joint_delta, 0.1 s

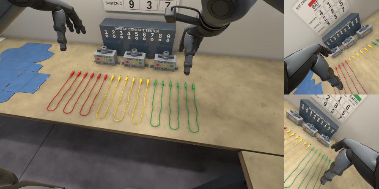R joints 81 62 -45 112 -109 97 -118, 501 -70 1076, 0 0 -100, 100 0 0, 96, tips 17 -13 122, 29 106 124, 6 107 125, -18 107 121. L joints 35 76 0 125 74 -97 43, 523 306 1104, 0 0 -100, -100 0 0, 96, tips 17 13 122, 29 -106 123, 6 -107 125, -18 -107 121. Torso joints 566. Base. Head 9 49. Camera 127 12 1318, 65 10 -76, 15 -99 0

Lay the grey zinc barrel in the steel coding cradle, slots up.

L502500499500500500501500 B484501438
